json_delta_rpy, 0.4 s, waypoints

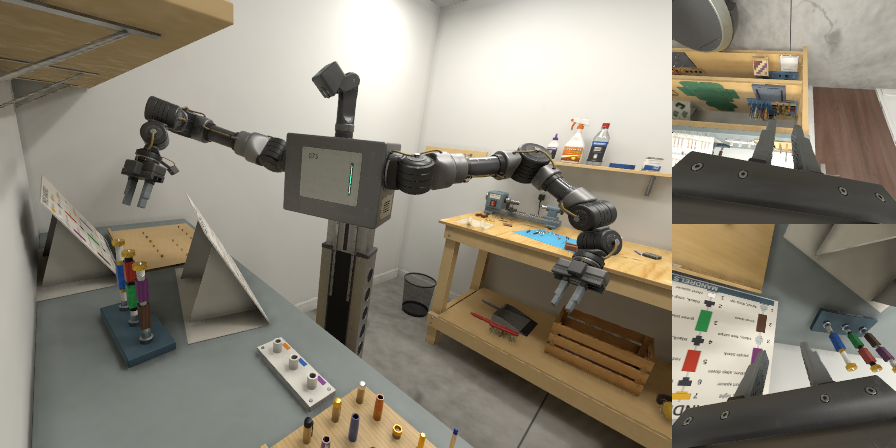R 486 -448 1103, 42 7 -91, -16 99 0, 45. L 94 701 975, 59 -32 -74, 54 84 7, 22. Base. Camera 1010 447 1341, -87 -40 -28, -44 89 9

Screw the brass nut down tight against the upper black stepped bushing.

{"done": true}
